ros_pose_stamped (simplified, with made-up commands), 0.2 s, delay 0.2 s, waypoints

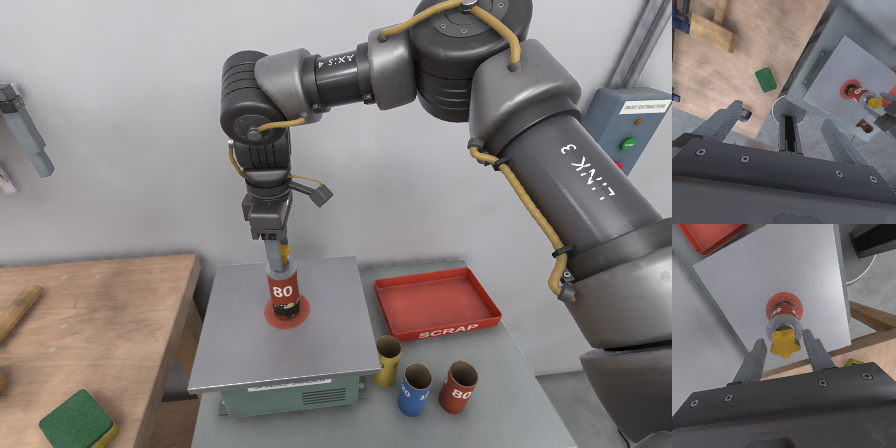R 572 -100 360, 0 0 -100, -91 41 0, 51. L 568 212 582, 0 0 -100, 0 -100 0, 110. Base. Camera 131 -32 754, 74 -30 -61, -37 -93 0
right_pose: {position: {x: 0.5723, y: -0.1002, z: 0.3597}, orientation: {x: 0.543, y: -0.840, z: 0.000, w: 0.000}}
right_gripper: {position: 0.0511}
left_pose: {position: {x: 0.5678, y: 0.2116, z: 0.5819}, orientation: {x: 1.000, y: 0.000, z: 0.000, w: 0.000}}
left_gripper: {position: 0.1100}
base: {forward: 0.0000, left: 0.0000, turn_left: 0.000}

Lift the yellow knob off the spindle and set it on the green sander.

right_pose: {position: {x: 0.5718, y: -0.0999, z: 0.3595}, orientation: {x: 0.143, y: -0.990, z: 0.002, w: -0.001}}
left_pose: {position: {x: 0.5676, y: 0.2114, z: 0.5820}, orientation: {x: 1.000, y: 0.000, z: 0.000, w: 0.000}}
base: {forward: -0.0001, left: 0.0000, turn_left: 0.000}
